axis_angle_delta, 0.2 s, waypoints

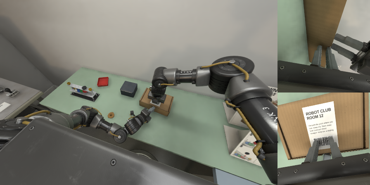R 520 16 82, 23 -2 -97, -9 -100 0, 30. L 468 24 56, 86 -45 -24, 21 -11 97, 13. Base. Camera 120 23 664, 60 19 -78, 30 -95 0

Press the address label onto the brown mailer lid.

right position: -0.2 -0.1 0.6; rotation: 0.24 0.97 0.02 0.9
left position: -0.8 0.6 0.9; rotation: -0.01 0.02 1.00 0.5; gripper: 5.3
base: 0.0 0.0 0.0
